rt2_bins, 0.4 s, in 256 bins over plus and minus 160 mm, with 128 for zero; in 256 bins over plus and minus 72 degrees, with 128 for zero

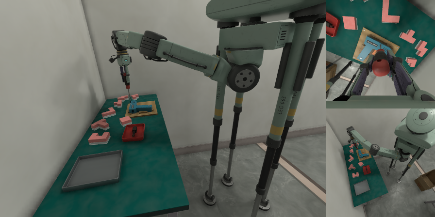R 408 -615 217, 0 0 -100, -10 -99 0, 31. Base. Camera 828 260 414, -57 -72 -41, -76 65 -7

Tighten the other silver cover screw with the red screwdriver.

0 129 127 128 128 128 197 207 128 128 128
